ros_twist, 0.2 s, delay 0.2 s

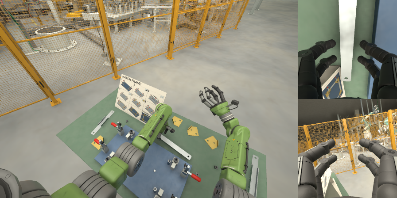R 643 -285 1249, 81 46 36, 55 -82 -18, 46, tips 19 -31 146, 18 31 146, -18 31 147, -18 -31 146. L 555 -50 908, 0 0 -100, -80 60 0, 46, tips 18 31 147, 18 -31 147, -18 -31 147, -18 31 147. Base. Camera 116 4 1683, 71 5 -70, 6 -100 0

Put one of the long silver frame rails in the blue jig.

right_twist: {linear: {x: 0.000, y: 0.000, z: 0.000}, angular: {x: 0.00, y: 0.00, z: 0.00}}
right_gripper: {position: 0.046}
right_thumb: {thumb_x: 0.000, thumb_y: 0.000, thumb_z: 0.000}
right_index: {index_x: 0.000, index_y: 0.000, index_z: 0.000}
right_middle: {middle_x: 0.000, middle_y: 0.000, middle_z: 0.000}
right_ring: {ring_x: 0.000, ring_y: 0.000, ring_z: 0.000}
left_twist: {linear: {x: 0.000, y: 0.000, z: -0.061}, angular: {x: 0.00, y: 0.00, z: 0.00}}
left_gripper: {position: 0.046}
left_thumb: {thumb_x: 0.000, thumb_y: 0.000, thumb_z: 0.000}
left_index: {index_x: 0.000, index_y: 0.000, index_z: 0.000}
left_middle: {middle_x: 0.000, middle_y: 0.000, middle_z: 0.000}
left_ring: {ring_x: 0.000, ring_y: 0.000, ring_z: 0.000}
cmd_vel: {linear: {x: 0.000, y: 0.000}, angular: {z: 0.00}}
